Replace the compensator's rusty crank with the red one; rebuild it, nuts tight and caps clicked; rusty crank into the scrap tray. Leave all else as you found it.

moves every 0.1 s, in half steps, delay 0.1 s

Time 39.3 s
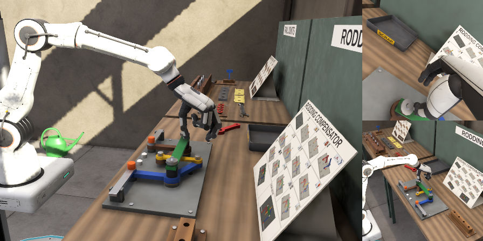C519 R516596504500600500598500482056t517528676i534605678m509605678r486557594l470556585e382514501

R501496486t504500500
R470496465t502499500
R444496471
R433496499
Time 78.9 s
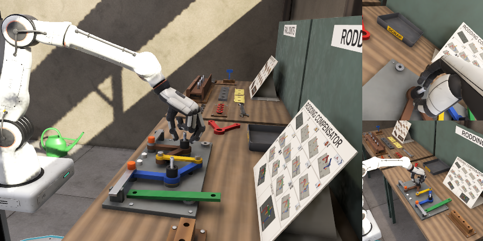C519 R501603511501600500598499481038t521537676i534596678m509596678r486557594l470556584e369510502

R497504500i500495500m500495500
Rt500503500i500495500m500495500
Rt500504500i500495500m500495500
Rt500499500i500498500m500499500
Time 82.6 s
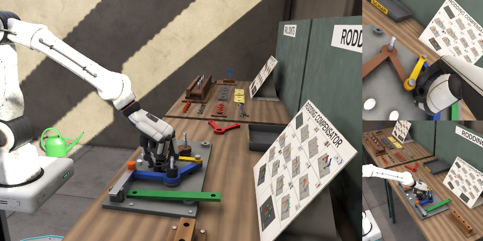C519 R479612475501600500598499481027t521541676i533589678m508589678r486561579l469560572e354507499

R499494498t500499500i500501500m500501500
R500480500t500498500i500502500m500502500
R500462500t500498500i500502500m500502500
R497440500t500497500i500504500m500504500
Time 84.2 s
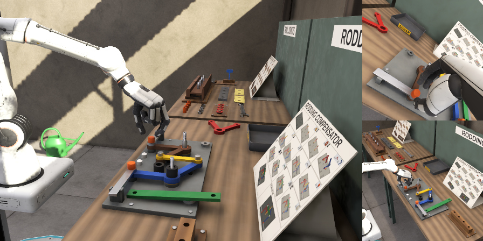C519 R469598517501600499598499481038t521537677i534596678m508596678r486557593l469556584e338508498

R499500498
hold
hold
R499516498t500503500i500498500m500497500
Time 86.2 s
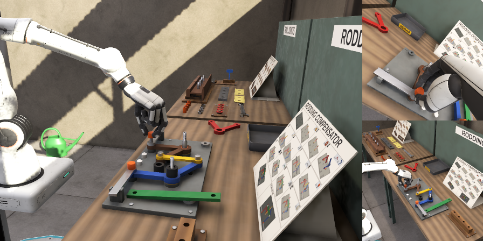C519 R469597517501600500598499481016t522547676i534584678m508584678r486558586l470558577e337508498

R499454496t501515496i499493498r500501496l500501497
R503440485t501517495i498492498m500491497r500501496l500501497
R507428468t501518494i498492497m500491496r500501497l500501497
R515442437r499502498l500501498
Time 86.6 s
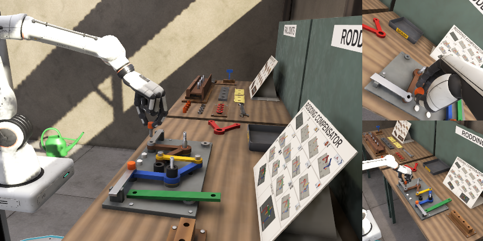C519 R470587515501600500598499481015t522548676i534584678m509584678r486559582l469559574e336508498

R522466408r499502498
R524488396
R526496391
R526500389
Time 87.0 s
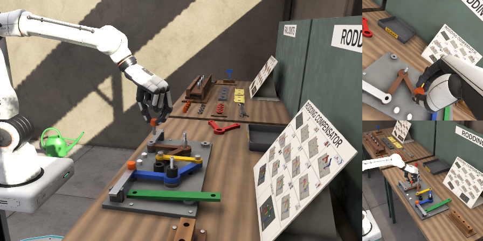C519 R475580492500600501598500481015t522548676i534584678m509584678r485560580l469560572e339507501

R525500390
R525498390
R524498393
R524498393
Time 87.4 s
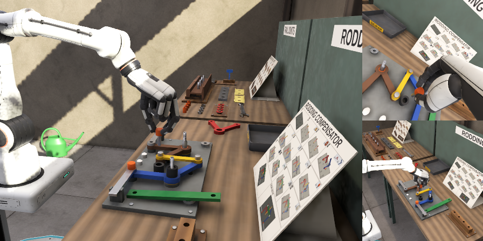C519 R480580472500600501598500481015t522548676i534584678m509584678r485560580l469560572e347507500

R524500393
R524500393
R524498393t500517495r500501499
R524498393
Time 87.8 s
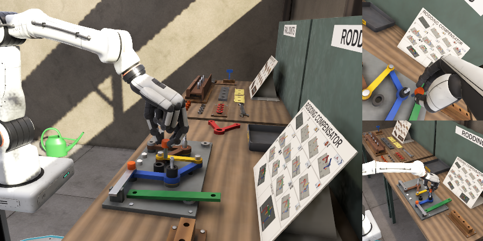C519 R487580448500600501598500481015t522548676i534584678m509584678r485560580l469560572e359508494

R524498393
R523500394
R523498394
R523498394
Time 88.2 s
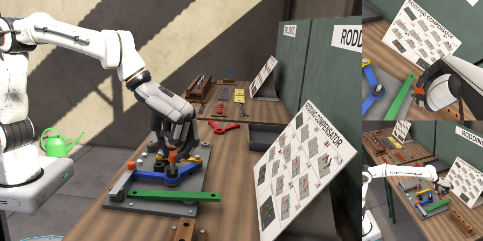C519 R492580424500600501598500481015t522548676i534584678m509584678r486561579l469560572e372512484

R524500396
R524514398
R522530405
R514552436
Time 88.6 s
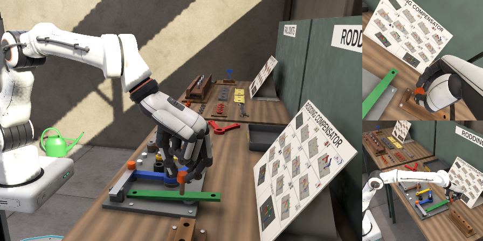C519 R498582401500600500598500481015t521548676i534584678m509584678r486561579l469560572e384521469

R507564468
R502546490
R498520501
R498500504
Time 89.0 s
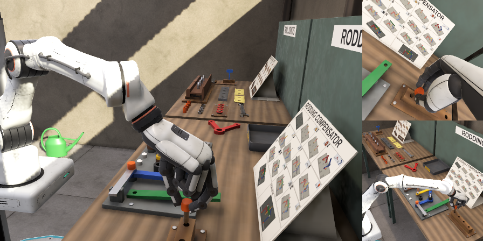C519 R500594394500600500598500481015t521548676i534584678m509584678r486561579l469560572e389527463

hold
hold
hold
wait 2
R498496504
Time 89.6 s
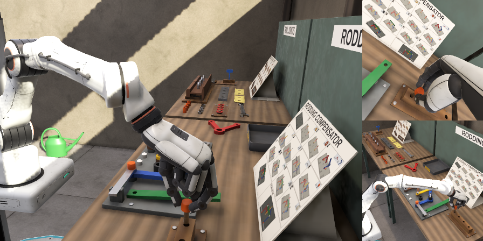C519 R500594394500600500598499481015t521548676i534584678m509584678r486561579l469560572e388526463

R500496506
Rt499517495
hold
hold
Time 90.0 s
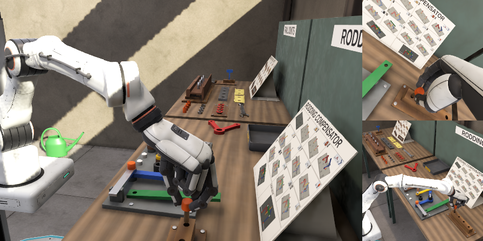C519 R500594395500600500598499481015t521548676i534584677m509584678r486561579l469560572e388526463

R497500500
R499504498
R499508498
R498508501
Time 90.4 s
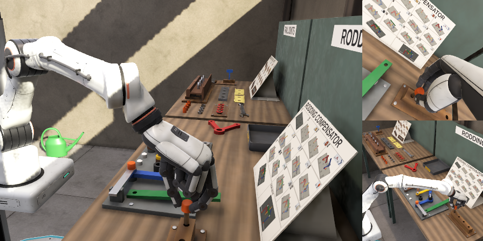C519 R500595394500600500598500481015t521548676i534584677m509584678r486561579l469560572e389526463

hold
hold
hold
hold
R498514501
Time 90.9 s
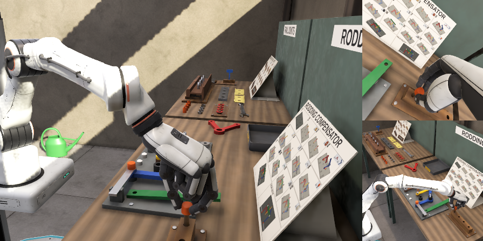C519 R500596394501600500598499481015t521548676i534584677m509584678r486561579l469560572e389526463

R498530501
R498538501
R498534501
R497520503
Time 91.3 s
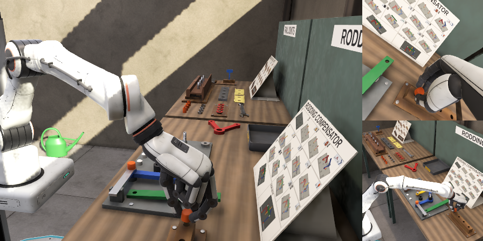C519 R500601394500600500598500481015t521548676i534584677m509584678r486561579l469560572e389527463

hold
hold
hold
Rt500513496i499494498m500493497
R498496501t500504499i500498500m500498499
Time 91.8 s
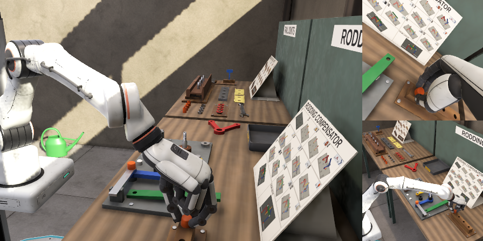C519 R500604394501600500598499481015t521548676i534584677m509584678r486561579l469560572e389527463

Rt500499500i500501500m500501500
R498492501t500499500i500501500m500501500
R498468501t500498500i500502500m500502500
R498442504t500498500i500502500m500502500
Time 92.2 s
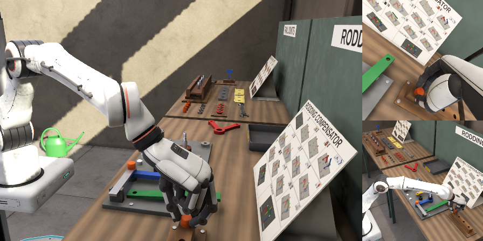C519 R500603394500600500598500481019t521546676i534586678m509586679r486561579l469560572e389527463

R494428524t500495500i500506500m500507500r500499502l500499502
R490432550t500494500i500507500m500508500r500498506l501498505
R484452580i500506500r500498505l501496506
R479480599r500498509l501498507
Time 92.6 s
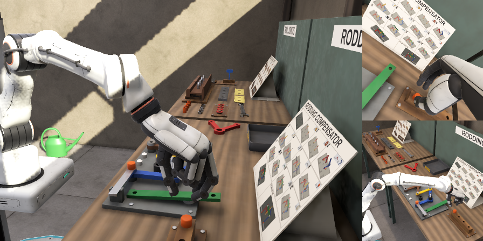C519 R499589402501600500598499481031t521540676i534592678m509594678r486559583l469558576e386523467

R478494608t501499500
R478498610m500500499r500499507l500501504
R478498608r500500503l501500502
R480498609t500499500r500500503l501500502
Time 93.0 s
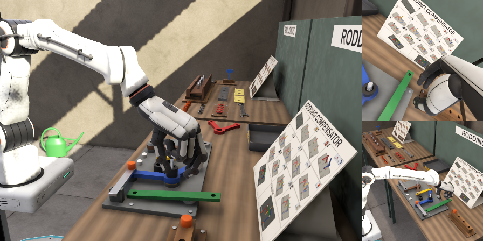C519 R494588425501600499598499481034t521539676i534594678m509595678r486557592l469557582e375514481

R478498608
R478498608l500499502
R478498608
R477498609
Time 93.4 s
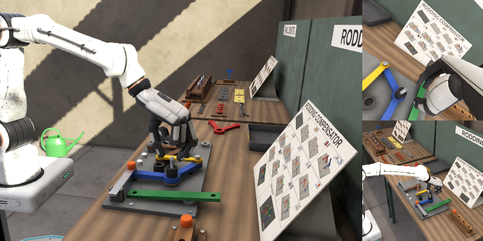C519 R490588449501600499598499481035t521538676i534594678m509595678r486557594l470556584e364509492

R477498606
R478498608
R478498608
R478498608
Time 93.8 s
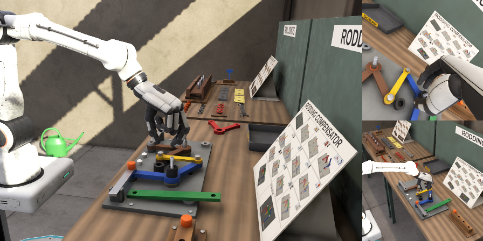C519 R485588472501600499598499481035t521538676i534594678m509595678r486557594l469555585e353507498

R480498606
R480500606
R478500608
R477498606
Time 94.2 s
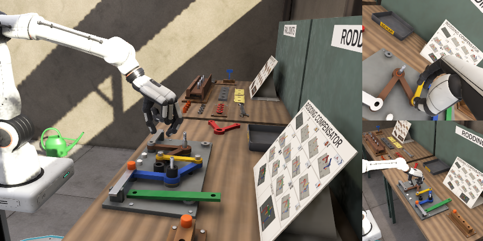C519 R480588496501600499598499481035t521538676i534594678m509595678r486557594l469555585e345507500

R478498608
R478500608
R479510605
R482524596
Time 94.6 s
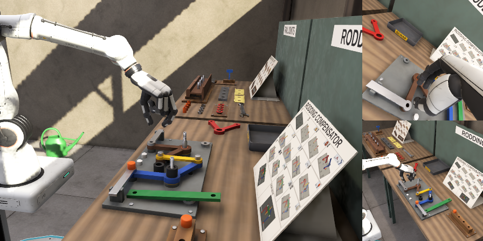C519 R475589522502600499598498480035t521538676i534594678m509595678r486557594l469555585e342507499

R487552571
R491572542
R496562517
R497534503
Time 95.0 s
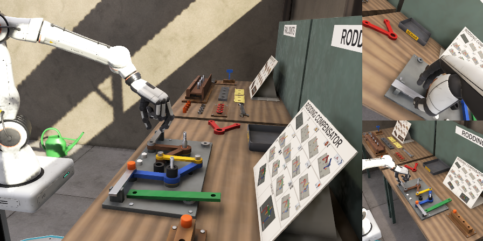C519 R473601534501600499598499481035t521538676i534594678m509595678r486557594l469555585e346507500

R497512497
R500502497
hold
hold
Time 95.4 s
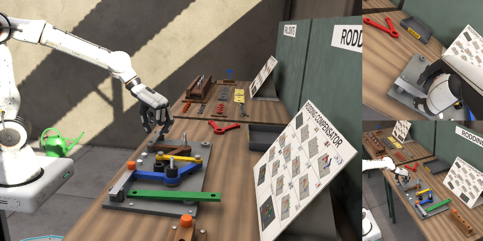C519 R473603534501600500598499481035t521538676i534594678m509595678r486557594l469555585e348507500

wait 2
R499498496
R500500494
R499500496
hold
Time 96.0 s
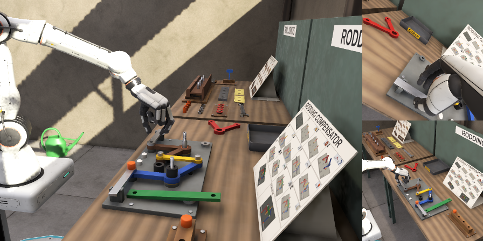C519 R473603533501600500598499481035t521538676i534594678m509595678r486557594l469555585e348507500

hold
hold
R499516498t500505500i500496500m500496500
R499530498
R499528498i500496500m500496500
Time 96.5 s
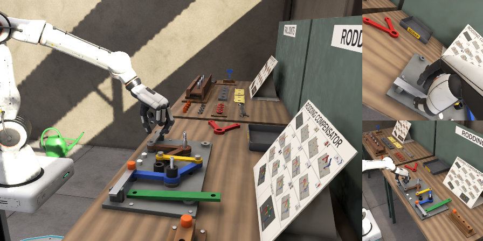C519 R473606533501600500598499481031t521541676i534592678m509593678r486557594l469555585e349507501

R499514498t500504500i500495500m500496500
Rm500496500
Rt500503500i500495500m500496500
Rt500499500i499501500m500496500
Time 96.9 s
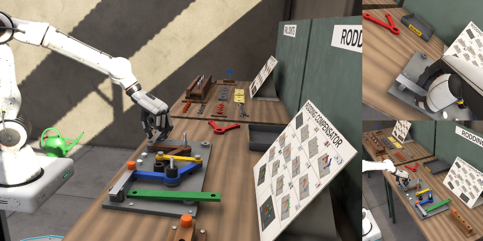C519 R473609533501600500598499481022t521544677i534588678m509588678r486557594l469555585e349507501

Rt500505499i499497499m500498499r500500499
Rt501517495i498492497m500494497r500500496l501501497
Rt503528491i498486496m499489495l501501496
Rt503530489i498485495m499487494r500500496
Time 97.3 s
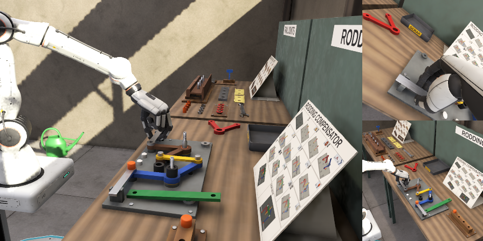C519 R473609533501600500598499481020t521545676i534586678m509587677r486557593l470556584e349507501

R499494498r500500496l501501496
R499480498i497485495m500487494r500500496
R502464499500498500500t503529490r500501496l501501497
R510460499500486500500r500501496l500501497
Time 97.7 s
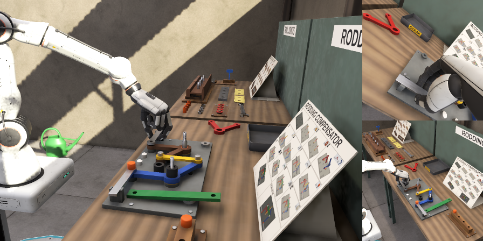C519 R473608533501600500598499481018t521547676i534586678m509586677r486557587l470557579e349507501

R520466499499474498500
R526478499500468497500r499501496l500501497
R528490499500466497500
R530496498500466497500m499486494r499501497l500501497
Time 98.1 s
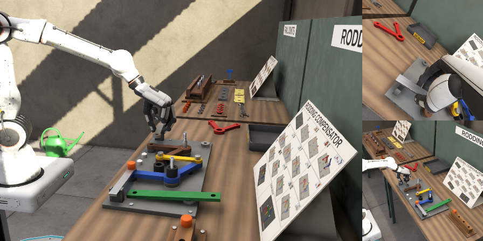C519 R477601533501600499600499497018t521547676i533586678m509586677r486558583l470558575e349507501

R530496498500464497500
R530498498499464496500r500502498
R530498498499466496500
R529498497500466497500
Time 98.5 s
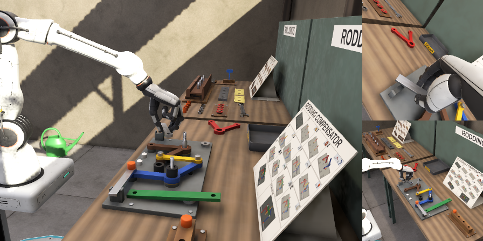C519 R484601533503600498597497525018t521547676i533586678m509586677r486559580l469559573e355507502

R529496497500466497500
R530496498500466497500
R528496499500464497500
R528498499500464497500
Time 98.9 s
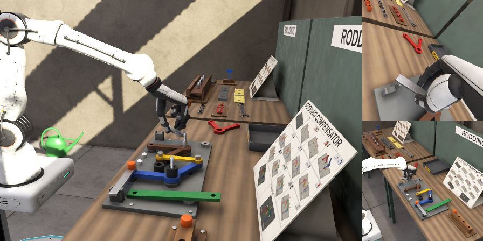C519 R491601533505600498585496552018t521547676i533586678m509586677r486560580l469559572e366509502

R528498499500466497500
R528498499499466496500
R527496498497464497500
R527496498499464498500
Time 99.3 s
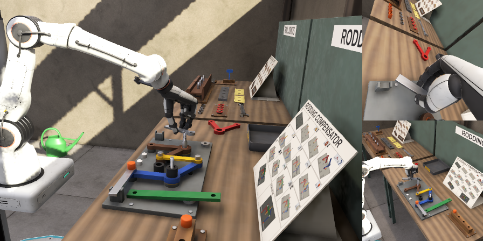C519 R498601534508600498571496571018t521547676i533586678m509586677r486560580l469559572e374511501

R528498499499466498500
R528498499497466497500
R528498499496466498500
R527498498496466498500
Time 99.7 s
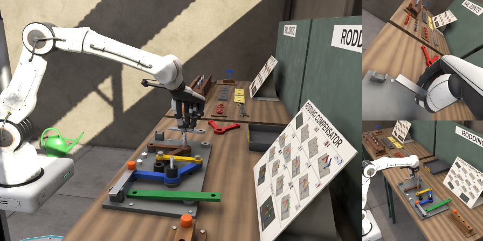C519 R505601534510599498546497589018t521547676i533586678m509586677r486560580l469559572e389517501

R527502498497466500500
R524520498499470498500
R520540499499476498500
R510544499499486498500
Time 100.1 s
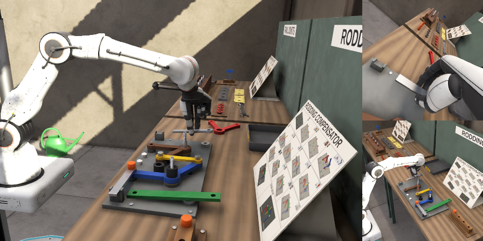C519 R511603534512599498525499597018t521547676i533586678m509586677r486560580l469559572e398523500

R502536499
R496526498500500500500
R499518498
R499508498
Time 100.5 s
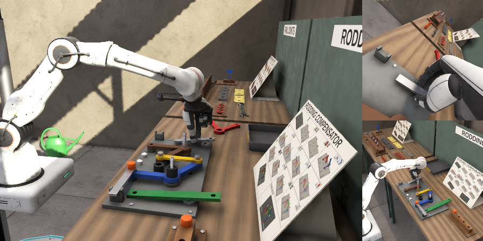C519 R512613534512599498519500598018t521547676i533586678m509586677r486560580l469559572e403527500

hold
hold
hold
hold
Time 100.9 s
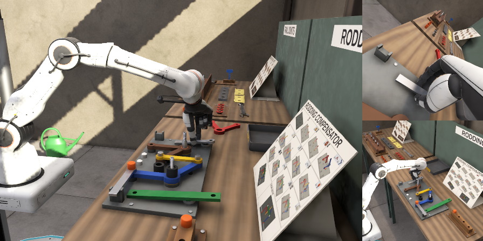C519 R512614534512599498519500598018t521547676i533586678m509586677r486560580l469559572e403527500

hold
hold
hold
hold
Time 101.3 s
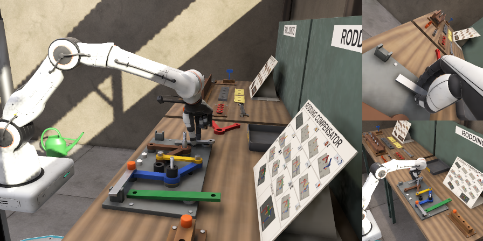C519 R512614534512599498519500598018t521547676i533586678m509586677r486560580l469559572e403527500

Rt503526491i499486495m499488495
Rt501512497i499494498m499494498
Rt500499500i499500500m500501500
R499494498i499501500
R499484498t500499500i500502500m500502500
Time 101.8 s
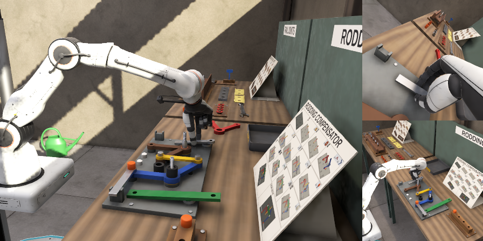C519 R512614534512599498519500598020t521546676i533587678m509587678r486560580l469559572e403527500

R497470500t500499500i500502500m500502500
R497446500t500497500i500504500m500504500
R497430500t500494500i500506500m500505500r500500504l501498505
R497426497m500504500r500498505l500498504
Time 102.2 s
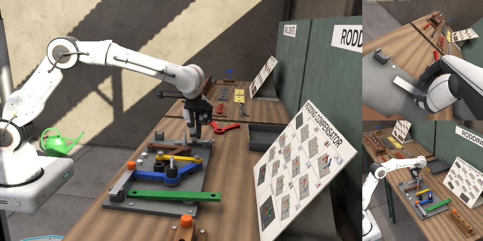C519 R512608534512599498519500598025t521544676i533590678m509590678r486560580l469559572e402526500

R498432494i501503500r500497510l501497508
R491438474501502502500m500501500r500499506l500499505
R482446447501504504500r500500505l500500504
R474464423502508506500r500500503l501500502
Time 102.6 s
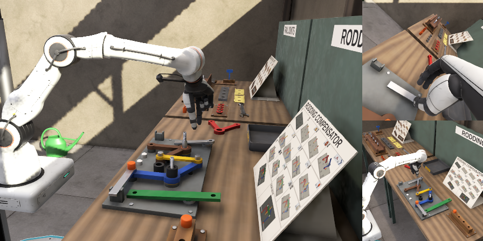C519 R512593532512599498520500598034t521539676i534595678m509594678r486558589l469556580e400524499

R470486410502508506500r500500503l501499503
R467498405502508506500r500500503l501500502
R467500402501508507500r500499502l500500502
R467500402501508507500
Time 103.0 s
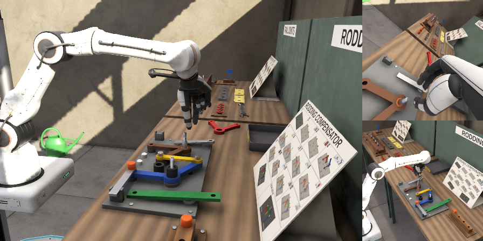C519 R506588513508600499525499597035t521539676i534595678m509594678r486558593l470556583e395521493

R467502402501510510500
R467514405501510510500
R470528415501508507500
R478554437
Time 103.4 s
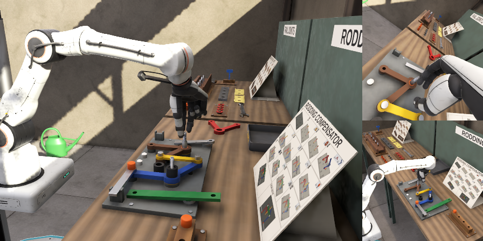C519 R498590490503600500533499595035t521539676i534595678m509594678r486557594l469556584e392521485

R487570464498502504500
R493558485
R496534495
R497510500
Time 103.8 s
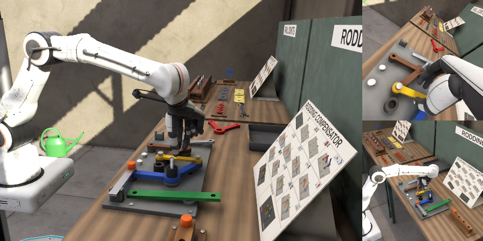C519 R496603483500600500534500594035t521539676i534595678m509594678r486557594l469556584e393522483

hold
hold
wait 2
R498498501
R497498503
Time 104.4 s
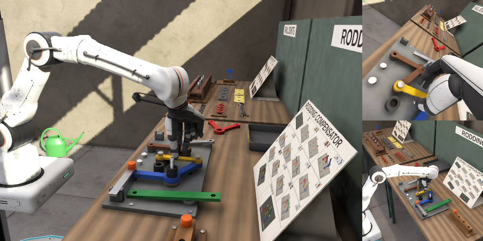C519 R496604483500600500534500594035t521539676i534595678m509594678r486557594l469556584e394522483

hold
hold
hold
R499514498t500504500i500495500m500495500
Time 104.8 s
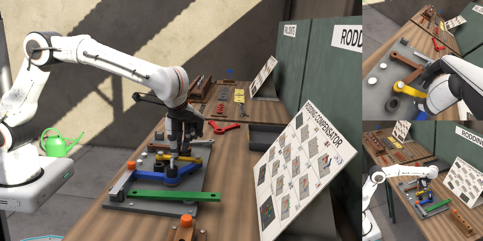C519 R496604483500600500534500594035t521539676i534595678m509594678r486557594l469556584e393522484

R499530498
R497528500t500504500i500494500m500495500
R497514500t500504500i500494500m500495500
Ri500494500m500495500
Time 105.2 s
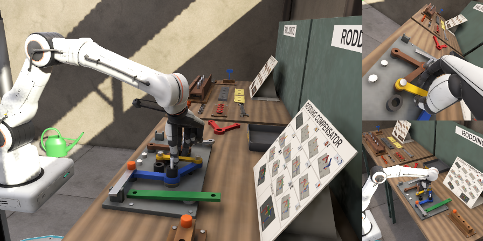C519 R496609483500600500534500594025t521543676i534589678m509589678r486557594l469556584e394522483

Rt500504500i500494500m500501500
Rt500499500i500494500m500501500
Rt500501500i500499500m500499500
Rt501511497i498494498m499492498r500500498l501500499
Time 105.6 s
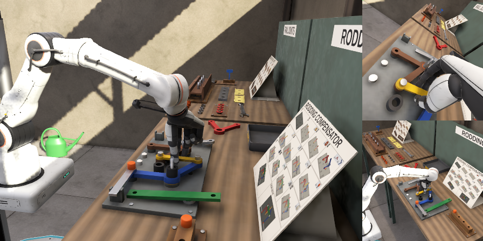C519 R496609483500600500534500594021t521544677i534583679m509589678r486557594l469556584e394522483

Rt502524492i497489495m499487495r500500496l501501496
Rt503531489i497485494m499485493r500500496
Rr500500496l501501496
R500492500501502504500m499485494r500500496l501501497
